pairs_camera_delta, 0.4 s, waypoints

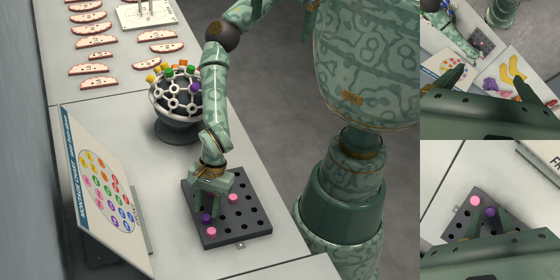R -10 182 1387, -12 86 49, -92 -28 27, 37. L 138 -226 1039, -2 73 69, 74 47 -48, 110. Base. Camera 1959, 2 -73 -69

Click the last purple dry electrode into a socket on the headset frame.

R: position x=+0 y=+19 z=+20 rotation rx=+0.1 ry=+0.0 rz=+0.0 | L: position x=+1 y=+0 z=+0 | base forward=+0 left=+0 turn_left=+0.0
